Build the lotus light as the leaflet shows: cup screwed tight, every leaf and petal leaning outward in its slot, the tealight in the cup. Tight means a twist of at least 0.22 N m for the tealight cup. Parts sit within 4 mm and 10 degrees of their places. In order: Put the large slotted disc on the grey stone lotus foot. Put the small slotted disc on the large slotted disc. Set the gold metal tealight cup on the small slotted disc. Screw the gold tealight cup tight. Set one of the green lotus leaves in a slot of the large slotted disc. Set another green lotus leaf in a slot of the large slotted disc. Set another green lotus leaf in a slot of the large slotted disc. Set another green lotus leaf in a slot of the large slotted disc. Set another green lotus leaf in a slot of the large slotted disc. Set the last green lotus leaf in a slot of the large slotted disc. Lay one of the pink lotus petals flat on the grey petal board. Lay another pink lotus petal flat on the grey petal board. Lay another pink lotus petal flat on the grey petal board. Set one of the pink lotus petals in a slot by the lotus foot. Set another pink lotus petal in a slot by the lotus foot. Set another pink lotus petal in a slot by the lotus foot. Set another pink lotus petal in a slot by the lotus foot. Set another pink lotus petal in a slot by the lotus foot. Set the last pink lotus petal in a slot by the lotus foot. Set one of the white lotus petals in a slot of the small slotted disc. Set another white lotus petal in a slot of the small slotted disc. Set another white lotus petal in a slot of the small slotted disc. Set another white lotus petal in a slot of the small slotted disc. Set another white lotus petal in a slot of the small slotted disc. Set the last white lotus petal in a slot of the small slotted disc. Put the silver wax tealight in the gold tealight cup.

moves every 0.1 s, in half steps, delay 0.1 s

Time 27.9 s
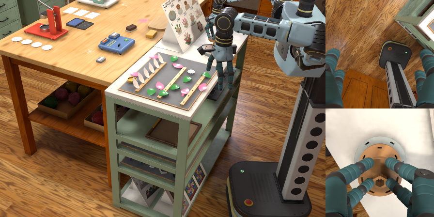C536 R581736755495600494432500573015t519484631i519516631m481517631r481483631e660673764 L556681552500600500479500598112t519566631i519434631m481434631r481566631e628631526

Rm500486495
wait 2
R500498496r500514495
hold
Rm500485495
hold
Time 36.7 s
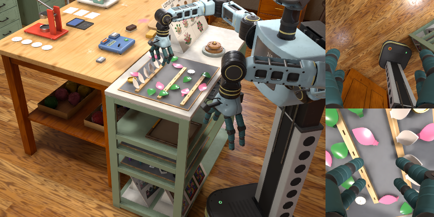C536 R502732673498600495437503578045t519469631i519531631m481531631r481469631e575673702 L549681475500600500453500588112t519566631i519434631m481434631r481566631e626631469

R419496483503592496500
R419498483503594496500
R419502483503594496500
R419506483504592498500e422498444
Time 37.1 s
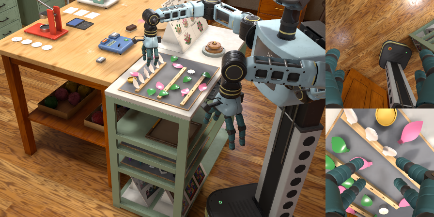C536 R488732671499600497484503599045t519469631i519531631m481531631r481469631e562673695 L550681475500600500453500588112t519566631i519434631m481434631r481566631e626631469

R419510483504588498500
R422516484504580500500
R429526485504568500500
R441540488504552500500
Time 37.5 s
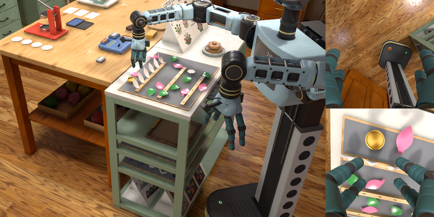C536 R475734668500600498529501596045t519469631i519531631m481531631r481469631e550673685 L550681475500600500453500588112t519566631i519434631m481434631r481566631e626631469

R454550491503536501500
R469554495504522503500
R484550499
R496536500
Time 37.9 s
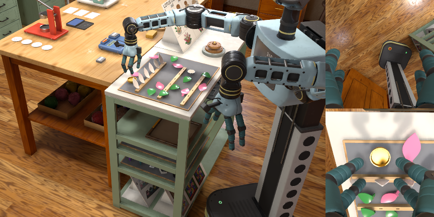C536 R469742667501600500544500590045t519469631i519531631m481531631r481469631e544677677 L549681475500600500453500588112t519566631i519434631m481434631r481566631e626631469

R500518500501500502500
R503506501
R503500501
hold
hold
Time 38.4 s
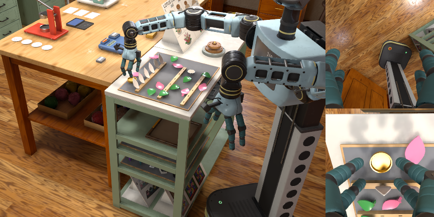C536 R469745667500600500544500590045t519469631i519531631m481531631r481469631e544678676 L550681475500600500453500588112t519566631i519434631m481434631r481566631e626631469

R505512502
R510528502
R510540502
R507542501
R504538500
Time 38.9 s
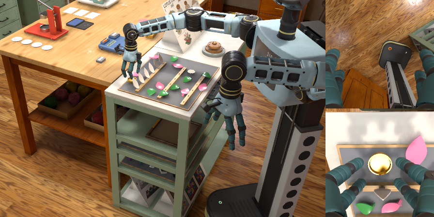C536 R469749668500600500544500590045t519469631i519531631m481531631r481469631e544680676 L550681475500600500453500588112t519566631i519434631m481434631r481566631e626631469

R503534501
R502528499
R502522499
R502514499
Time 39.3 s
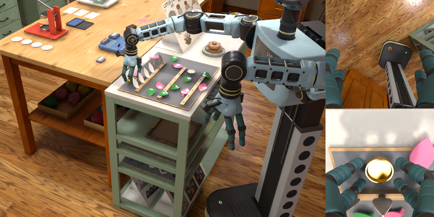C536 R469755668500600500544500590045t519469631i519531631m481531631r481469631e544682675 L550681475500600500453500588112t519566631i519434631m481434631r481566631e626631469

hold
hold
Rt500505500i500495500m500495500r500505500
hold
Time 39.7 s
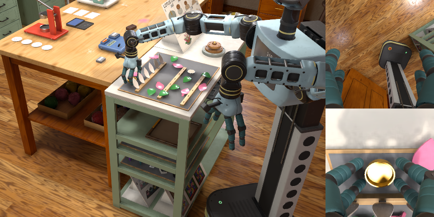C536 R469756668500600500544500590045t519469631i519531631m481531631r481469631e544682675 L550681475500600500453500588112t519566631i519434631m481434631r481566631e626631469

Rt500505500i500495500m500494500
Rt500505500i500495500m500494500r500505500
Rt500505500i500495500m500494500r500504500
Rt500505500i500495500m500494500r500504500
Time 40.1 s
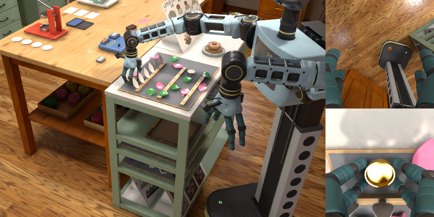C536 R469756668500600500544500590033t519476631i519525631m481524631r481475631e544682675 L550681475500600500453500588112t519566631i519434631m481434631r481566631e626631469

Rt500505500i500495500m500499500r500504500
Rt500501500i500499500m500498499r500501500
Rt500505498i500492497m500490497r500507498
Rt500509497i500485495m500482494r500514496
Rm500484495
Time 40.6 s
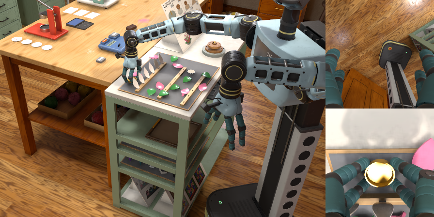C536 R469756668500600500544500590026t519479631i519521631m481521631r481477631e544682675 L550681475500600500453500588112t519566631i519434631m481434631r481566631e626631469

hold
Rt500509497r500514496
Rm500485495
Ri500487496r500514495
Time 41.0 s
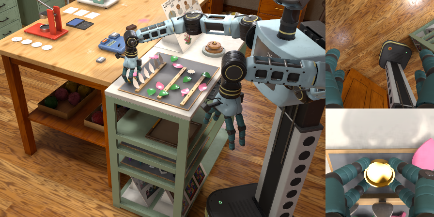C536 R469756668500600500544500590024t519480630i519521631m481521631r481478631e544682675 L550681475500600500453500588112t519566631i519434631m481434631r481566631e626631469

Rt499509497i500486495r500514495
Rm500484494r500515495
R504496500i500485495m500483494
R507492501t499509497r500516495
R507484501498500501500t499510497i500484495
R505478502i500484494m500482494r500516494
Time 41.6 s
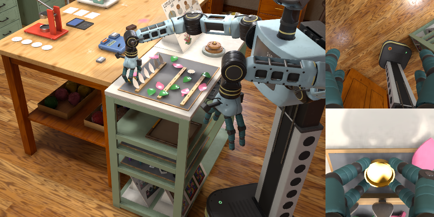C536 R470756668500600500544500590024t519480630i519521631m481521631r481479631e544682676 L549681475500600500453500588112t519566631i519434631m481434631r481566631e626631469

R504470500i500483494r500517494
R503464501m500481493
R503462501t499511496i500482493r500518493
R502466499
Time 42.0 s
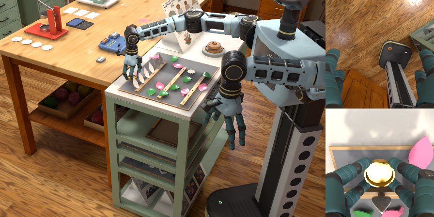C536 R470752668499600500544501590024t519480630i519520631m481520631r481479631e545680677 L550681475500600500453500588112t519566631i519434631m481434631r481566631e626631469

R504474498
hold
R504492500
hold
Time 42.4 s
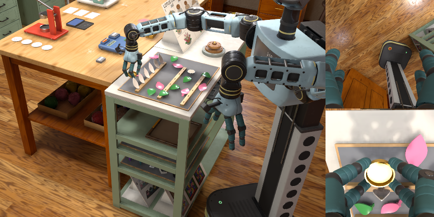C536 R470748668499600499544501590024t519480630i519520631m481521631r481479630e545679678 L550681475500600500453500588112t519566631i519434631m481434631r481566631e626631469

hold
R506468504
R510438506
R519398513500498500500
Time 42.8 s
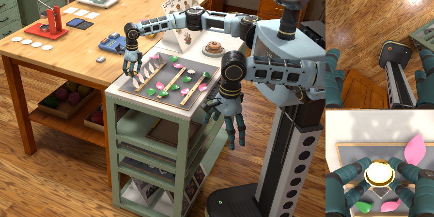C536 R470744668499600499544501590024t519480630i519520631m481521631r481479630e546678679 L549681475500600500453500588112t519566631i519434631m481434631r481566631e626631469

R532376520500494500500
R551366538500490500500
R572374554502486499500
R598404575502482499500
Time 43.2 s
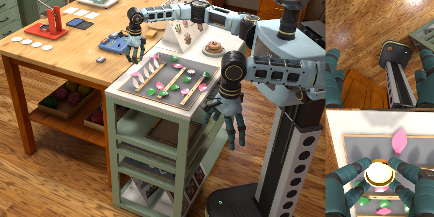C536 R477724673499600500540501592024t519480630i519520631m481521631r481479630e553671688 L550681475500600500453500588112t519566631i519434631m481434631r481566631e626631469

R616440591501478497500
R629470602499476498500
R635488606499476498500
R635496606501476497500
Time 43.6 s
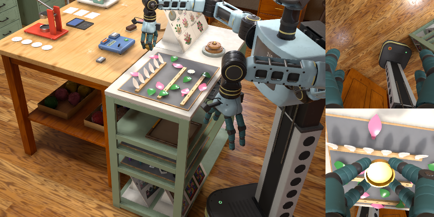C536 R496717688498600500529501596024t519480630i519520631m481521631r481479630e572671701 L550681475500600500453500588112t519566631i519434631m481434631r481566631e626631469

R637498605501474497500e632518543 Le498500501
R637500605501472497500
R636500603499472498500
R636502603499472498500
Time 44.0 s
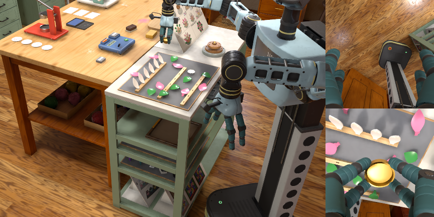C536 R517717705498600500514500599024t519480630i519520631m481521631r481479630e594674707 L550681475500600500453500588112t519566631i519434631m481434631r481566631e626631469

R635500606501472497500e620516500
R637500605501472497500e614514492
R637500605501472497500e608500486
R637498605501474497500
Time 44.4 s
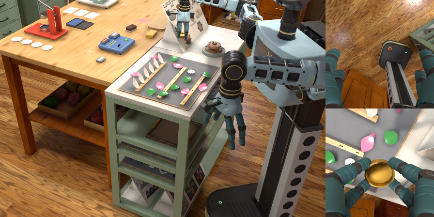C536 R539717722498600500499500600024t519480630i519520631m481521631r481479630e613676706 L550681475500600500453500588112t519566631i519434631m481434631r481566631e626631469

R637498605501474497500
R638498607501476497500
R637500605502478499500e567496477
R635504606502480499500e556500478
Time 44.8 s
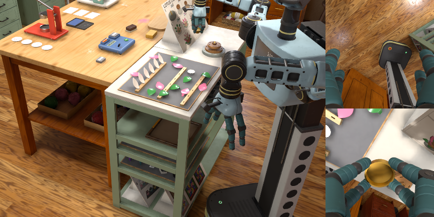C536 R560717738499600500485500599024t519480630i519520631m481521631r481479630e627674702 L550681475500600500453500588112t519566631i519434631m481434631r481566631e626631470

R630514600502482499500e542504482
R613534588502484499500t499510497i501482493m501480493r501518493e531508485
R594556572502488499500e524514486
R570572553502492499500e515518490
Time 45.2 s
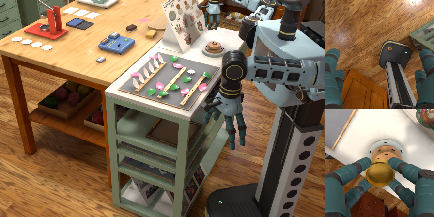C536 R579722753498600500476500597024t519480630i519520631m481520631r481479630e633676700 L550681475500600500453500588112t519566631i519434631m481434631r481566631e626631470

R551576538i501482493m501480492r501518493e508522494
R531570523i501482493m501481492r501518493
R517558512i501482493m501481492r501518493
R509538505i501482493m501481493r501518493
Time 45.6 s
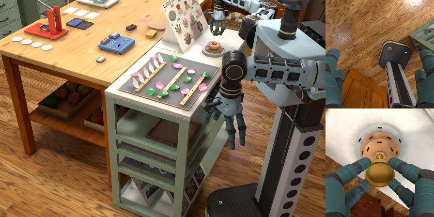C536 R585734758499600500475500597024t519480630i519520631m481520631r481479630e634679699 L550681475500600500453500588112t519566631i519434631m481434631r481566631e626631469

Ri501482493m501481493r501518493
R502504499i501482493m501481493r501518493
Ri501482493m501481493r501518493
Ri501482493m501481493r501518493
Ri501482493m501481493r501518493
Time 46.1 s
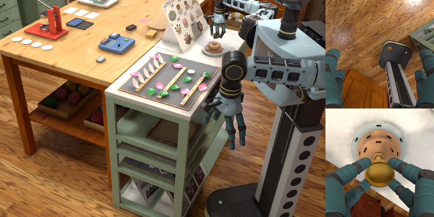C536 R585736758499600500475500597024t519480630i519520631m481520631r481479630e634680699 L550681475500600500453500588112t519566631i519434631m481434631r481566631e626631469

R499502498i501482493m501481493r501518493
R496508497i501482493m501481493r501518493
R493514495i501482493m501481493r501518493
R493516495i501482493m501481493r501518493
R493516495i501482493m501481493r501518493
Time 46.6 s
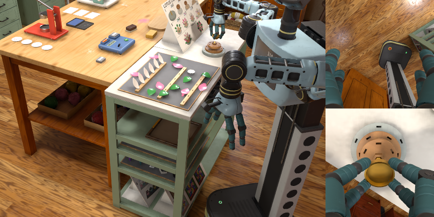C536 R585738758499600500475500597024t519480630i519520631m481520631r481479630e634680699 L550681475500600500453500588112t519566631i519434631m481434631r481566631e626631469

R496514495i501482493m501481493r501518493
R498512496500498500500i501482493m501481493r501518493
R499512498i502482493m502481493r502519493
R502510499i502482493m502481493r502519493
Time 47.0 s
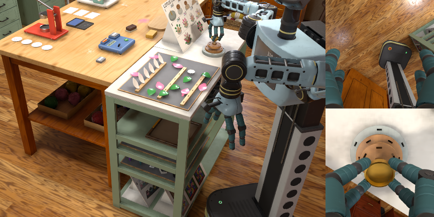C536 R584740758499600500474500597024t519480630i519520631m481520631r481479630e633681699 L550681475500600500453500588112t519566631i519434631m481434631r481566631e626631469

R502508499i502482493m502481493r502519493
R502506499i502482493m502481493r502519493
Ri502482493m502481493r502519493
Ri502482493m502481493r502519493
